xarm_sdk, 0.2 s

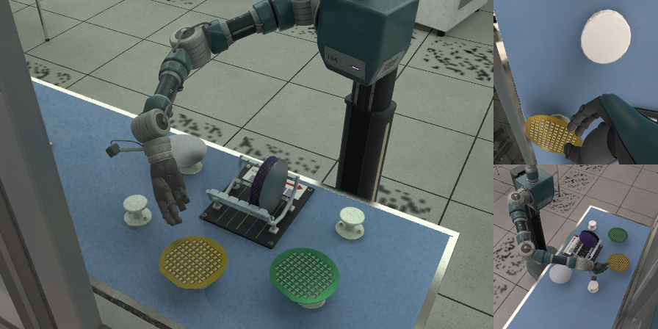R 690 -1 97, 33 93 -15, -5 -14 -99, 16, tips 15 31 124, 23 62 126, 6 62 125, -10 40 66, -22 39 59. Base. Camera 1197 742 981, -54 -55 -64, -71 70 0
arm.set_servo_cartesian([690.2, -1.2, 97.2, -98.4, 0.0, -19.4])
arm.set_gripper_position(142)
arm.move_thumb(15.4, 31.4, 124.2)
arm.move_index(23.3, 62.5, 125.8)
arm.move_middle(6.1, 62.5, 125.1)
arm.move_ring(-9.7, 40.1, 65.9)
arm.move_little(-21.7, 38.7, 59.2)
base.move(0.0, 0.0, 0.0)

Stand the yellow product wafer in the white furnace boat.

arm.set_servo_cartesian([691.8, 2.9, 79.9, -98.4, 0.0, -19.4])
arm.set_gripper_position(148)
arm.move_index(23.3, 62.6, 125.8)
arm.move_ring(-9.8, 40.0, 65.5)
arm.move_little(-21.5, 38.8, 59.3)
base.move(0.0, -0.1, 0.0)
